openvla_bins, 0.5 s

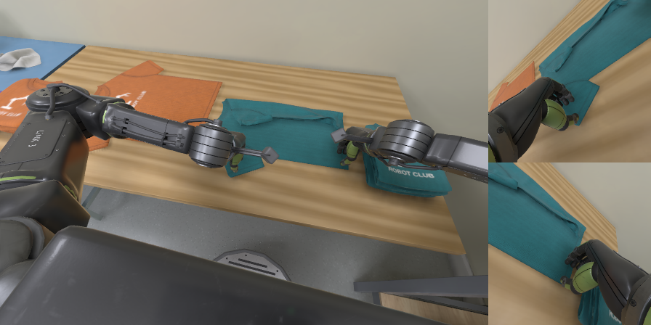R 290 -19 564, 0 55 84, 18 -82 54, 27, tips 15 26 124, 21 68 126, 4 68 125, -13 68 122, -28 70 109. L -20 0 546, 0 57 82, -19 81 -56, 26, tips 15 -26 125, 21 -68 126, 4 -68 125, -13 -69 122, -28 -71 109. Base. Head 13 57. Camera 493, 0 -55 -84

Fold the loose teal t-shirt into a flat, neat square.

128 136 139 128 128 128 73 128 128 128 128 128 128 128 128 128 128 128 128 128 128 128 128 137 140 131 129 127 72 128 128 128 128 128 128 128 128 128 128 128 128 128 128 128 128 128 128 128 128
